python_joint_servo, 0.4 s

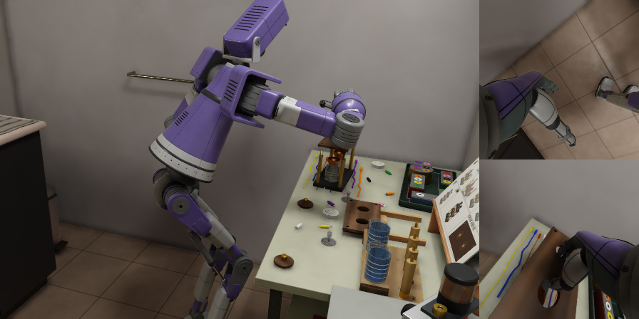R joints 100 44 -72 110 66 -64 23, 530 -70 946, 0 1 -100, 75 67 1, 48, tips 15 14 124, 23 77 125, 7 78 125, -10 42 57. L joints -4 24 13 63 43 -59 19, 17 365 485, -53 -61 -59, -30 -52 80, 96, tips 15 12 123, 21 -106 124, 4 -106 125, -13 -107 122. Torso joints 407. Base. Camera -553 -1482 1512, 38 85 -37, 92 -39 5
right.servo_j([1.738, 0.773, -1.252, 1.912, 1.147, -1.120, 0.394])
right.gripper.move(0.048)
right.move_thumb(0.015, 0.014, 0.124)
right.move_index(0.023, 0.077, 0.125)
right.move_middle(0.007, 0.078, 0.125)
right.move_ring(-0.010, 0.042, 0.057)
left.servo_j([-0.077, 0.412, 0.234, 1.100, 0.757, -1.028, 0.337])
left.gripper.move(0.096)
left.move_thumb(0.015, 0.012, 0.123)
left.move_index(0.021, -0.106, 0.124)
left.move_middle(0.004, -0.106, 0.125)
left.move_ring(-0.013, -0.107, 0.122)
torso.move(0.407)
base.move(0.000, 0.000, 0.000)

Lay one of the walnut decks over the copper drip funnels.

right.servo_j([1.717, 0.780, -1.259, 1.919, 1.125, -1.103, 0.387])
right.gripper.move(0.033)
right.move_thumb(0.017, 0.044, 0.117)
right.move_index(0.022, 0.061, 0.122)
right.move_middle(0.005, 0.064, 0.122)
right.move_ring(-0.010, 0.042, 0.056)
